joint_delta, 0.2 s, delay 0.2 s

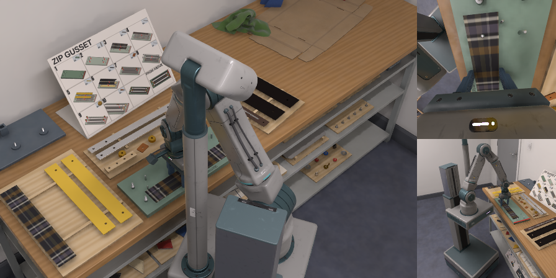R joints -82 24 -20 133 18 25 76, 216 326 30, 0 0 -100, 48 88 0, 57. Torso joints 471. Base. Camera -816 -141 1379, 65 23 -72, 34 -94 0

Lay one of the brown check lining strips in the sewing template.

R500500500500500500500514
